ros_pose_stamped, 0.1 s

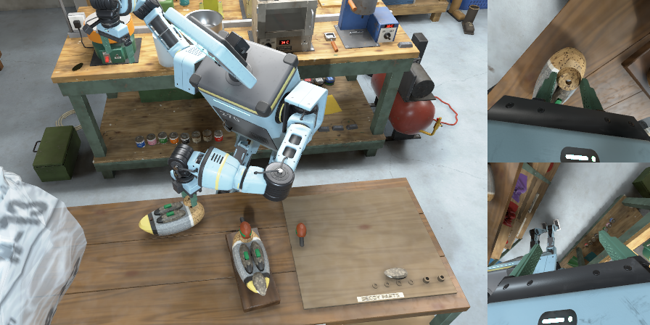R 308 -392 444, 0 0 -100, 0 -100 0, 110. L 506 51 118, 1 0 -100, 23 97 0, 45. Base. Camera 1078 695 1221, -55 -39 -74, -56 83 -1
right_pose: {position: {x: 0.3077, y: -0.3922, z: 0.4442}, orientation: {x: -1.000, y: -0.001, z: 0.001, w: 0.000}}
right_gripper: {position: 0.1100}
left_pose: {position: {x: 0.5057, y: 0.0507, z: 0.1177}, orientation: {x: 0.117, y: 0.993, z: 0.001, w: 0.003}}
left_gripper: {position: 0.0453}
base: {forward: 0.0000, left: 0.0000, turn_left: 0.000}

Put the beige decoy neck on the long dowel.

right_pose: {position: {x: 0.3078, y: -0.3921, z: 0.4444}, orientation: {x: -1.000, y: -0.001, z: 0.001, w: 0.000}}
left_pose: {position: {x: 0.5055, y: 0.0514, z: 0.1108}, orientation: {x: 0.113, y: 0.994, z: -0.002, w: 0.001}}
left_gripper: {position: 0.0425}
base: {forward: 0.0000, left: -0.0003, turn_left: 0.000}
